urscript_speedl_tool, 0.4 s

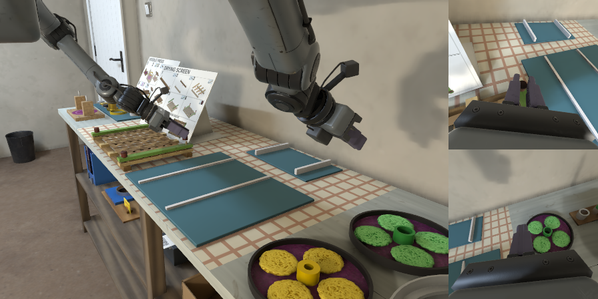R 264 208 638, 74 57 35, 43 0 -90, 0. L -139 334 1118, 82 57 9, 11 0 -99, 17. Base. Camera 418, 0 33 94, 100 0 0

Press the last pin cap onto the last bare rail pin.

speedl(in_tool([0.000, 0.000, 0.000, 0.00, 0.00, 0.00]), a=5) # right
rq_move(255) # right
speedl(in_tool([-0.003, 0.000, 0.013, 0.00, 0.00, 0.00]), a=5) # left
rq_move(255) # left
set_base([0.000, 0.000, 0.000])
